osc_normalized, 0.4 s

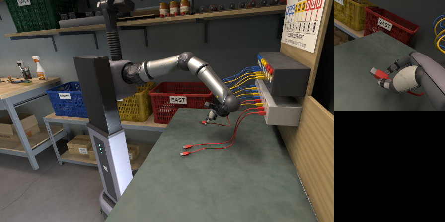R 168 -526 91, -22 45 -86, 84 54 7, 4, tips 14 28 105, 13 50 105, 5 38 53, -8 36 47. Base. Camera -558 -993 521, 65 66 -39, 69 -72 -7

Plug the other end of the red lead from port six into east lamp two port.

[0.002, -0.032, 0.181, 0.077, 0.121, -0.618, 1.00, 0.010, -0.001, 0.002, 0.001, 0.006, 0.006, 0.000, 0.000, 0.000, 0.000, 0.006, 0.001, 0.000, 0.000, 0.000]
